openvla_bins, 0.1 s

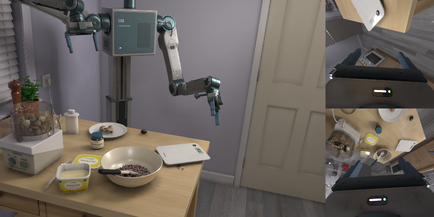R -356 -270 1378, 23 97 -4, 85 -18 50, 110. L 268 50 1545, 1 89 -46, 33 43 84, 110. Camera 691, 5 -94 -34

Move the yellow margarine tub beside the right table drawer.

128 128 128 128 128 128 255 111 132 119 138 113 152 255
